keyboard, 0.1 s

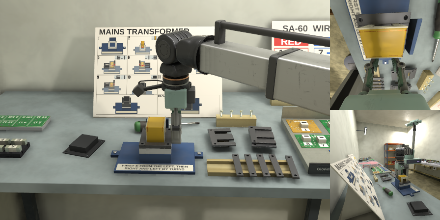R 22 437 817, 1 100 0, 5 0 100, 35. Base. Camera 505, -1 41 91, 100 2 0

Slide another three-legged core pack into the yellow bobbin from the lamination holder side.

> d7 s5 e3
